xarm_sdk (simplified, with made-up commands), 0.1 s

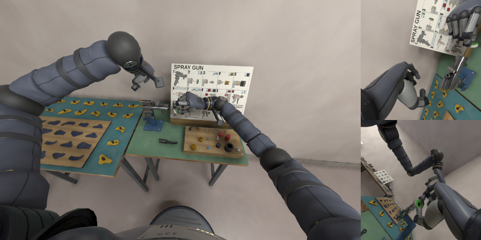R 531 84 1014, -9 89 -45, -34 39 85, 12, tips 18 28 107, 17 64 109, 6 45 63, -10 42 56, -22 42 51. L 548 226 1122, 17 49 -85, -94 33 0, 18, tips 17 -24 106, 17 -70 107, 6 -43 75, -10 -40 66, -22 -39 60. Base. Camera 129 10 1395, 67 8 -74, 12 -99 0
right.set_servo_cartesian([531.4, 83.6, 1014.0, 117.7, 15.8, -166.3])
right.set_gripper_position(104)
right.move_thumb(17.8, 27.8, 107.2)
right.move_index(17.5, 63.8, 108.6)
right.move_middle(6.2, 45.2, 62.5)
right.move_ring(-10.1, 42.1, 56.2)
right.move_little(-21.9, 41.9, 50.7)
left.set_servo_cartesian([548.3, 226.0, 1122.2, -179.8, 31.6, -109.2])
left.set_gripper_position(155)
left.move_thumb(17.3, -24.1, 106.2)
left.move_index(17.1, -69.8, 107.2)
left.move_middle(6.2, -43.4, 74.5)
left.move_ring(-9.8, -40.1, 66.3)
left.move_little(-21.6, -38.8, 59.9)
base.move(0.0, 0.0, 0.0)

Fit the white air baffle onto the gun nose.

right.set_servo_cartesian([535.2, 91.4, 1021.3, 104.1, 16.2, -172.0])
right.set_gripper_position(0)
right.move_thumb(17.0, 31.8, 105.1)
right.move_index(18.6, 57.5, 106.0)
right.move_middle(6.2, 44.4, 63.0)
right.move_ring(-10.5, 41.5, 56.9)
right.move_little(-21.6, 42.0, 50.6)
left.set_servo_cartesian([548.4, 225.9, 1122.2, -179.8, 31.6, -109.2])
left.set_gripper_position(152)
left.move_thumb(17.2, -23.9, 106.3)
left.move_index(17.1, -69.9, 107.3)
left.move_middle(6.1, -43.4, 74.6)
left.move_ring(-9.9, -40.1, 66.5)
left.move_little(-21.4, -38.8, 60.0)
